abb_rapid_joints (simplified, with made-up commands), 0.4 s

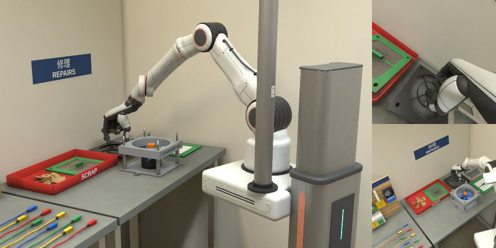R joints -5 41 85 32 23 -57, 799 131 55, 4 2 -100, 91 40 4, 33, tips 21 29 177, 22 104 178, 9 62 106, -14 57 94, -30 56 85. Torso joints 539. Base. Camera -953 1188 605, 75 -62 -23, -64 -77 0
MoveAbsJ [-4.9,40.9,85.2,32.1,22.7,-56.6], v10, fine, tool0;
g_MoveTo 33.3;
Set_thumb [21.0,28.5,176.6];
Set_index [21.6,104.4,178.1];
Set_middle [8.9,62.0,105.7];
Set_ring [-13.9,57.1,93.7];
Set_little [-30.2,55.5,84.5];
Set_torso [539.3];
Set_base [0.0,0.0,0.0];

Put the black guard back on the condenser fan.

MoveAbsJ [-4.7,42.2,85.4,35.2,21.5,-59.4], v40, fine, tool0;
g_MoveTo 23.9;
Set_thumb [21.1,35.9,176.6];
Set_index [21.3,97.4,178.2];
Set_middle [8.8,61.9,105.8];
Set_little [-29.8,55.6,84.7];
Set_base [-0.2,-0.1,0.0];
